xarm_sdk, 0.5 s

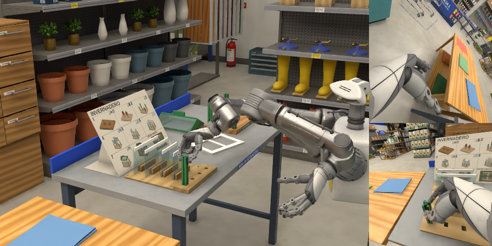R 678 291 128, 17 62 -77, 96 -28 -2, 11, tips 15 31 133, 17 70 135, 7 47 79, -11 44 71. L 283 546 156, 93 3 -36, 19 -88 43, 104, tips 9 10 133, 25 -112 135, 6 -113 135, -11 -113 131. Base. Camera 170 1956 865, 28 -91 -32, -96 -29 -1
right.set_servo_cartesian([678.1, 290.7, 128.0, -178.8, -39.8, 73.1])
right.set_gripper_position(93)
right.move_thumb(15.4, 31.0, 133.3)
right.move_index(17.1, 70.0, 134.8)
right.move_middle(6.9, 46.9, 79.4)
right.move_ring(-10.7, 43.6, 70.9)
left.set_servo_cartesian([282.9, 546.3, 156.2, 129.9, -56.1, 56.9])
left.set_gripper_position(850)
left.move_thumb(8.8, 9.9, 133.1)
left.move_index(24.9, -112.5, 134.8)
left.move_middle(6.5, -112.5, 135.3)
left.move_ring(-11.4, -113.2, 131.3)
base.move(0.0, 0.0, 0.0)

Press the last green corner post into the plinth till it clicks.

right.set_servo_cartesian([679.1, 293.8, 123.3, -178.9, -39.9, 73.1])
right.set_gripper_position(106)
right.move_thumb(14.8, 30.2, 134.1)
right.move_index(16.5, 68.6, 135.8)
right.move_middle(6.8, 46.6, 80.3)
right.move_ring(-10.7, 42.6, 71.2)
left.set_servo_cartesian([282.7, 546.1, 156.4, 129.9, -56.2, 56.8])
base.move(0.0, -0.1, 0.0)
